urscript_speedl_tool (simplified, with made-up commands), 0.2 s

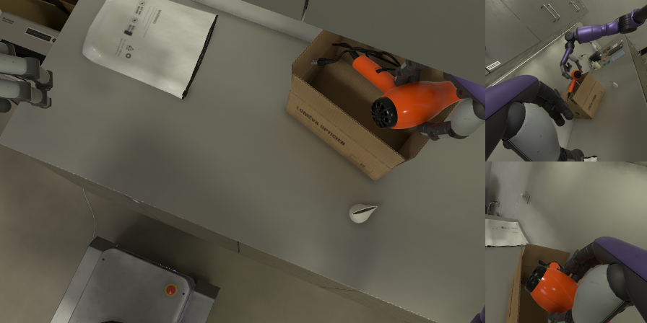R 357 823 342, -23 97 13, -32 -20 93, 78, tips 26 30 217, 42 136 219, 10 133 219, -18 75 98, -39 73 89. L -399 728 311, 37 91 15, -92 39 -9, 70, tips 26 -33 217, 42 -130 219, 11 -130 219, -17 -71 116, -37 -68 104. Camera 1129, 0 97 26, 100 0 0

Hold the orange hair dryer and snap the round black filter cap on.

right: speedl(in_tool([0.000, 0.000, 0.000, 0.00, 0.00, 0.00]), a=5)
right: rq_move(158)
right: set_thumb([0.000, 0.000, 0.000])
right: set_index([0.000, 0.000, 0.000])
right: set_middle([0.000, 0.000, 0.000])
right: set_ring([0.000, 0.000, 0.000])
right: set_little([0.000, 0.000, 0.000])
left: speedl(in_tool([0.000, 0.000, 0.000, 0.00, 0.00, 0.00]), a=5)
left: rq_move(149)
left: set_thumb([0.000, 0.000, 0.000])
left: set_index([0.000, 0.000, 0.000])
left: set_middle([0.000, 0.000, 0.000])
left: set_ring([0.000, 0.000, 0.000])
left: set_little([0.000, 0.000, 0.000])
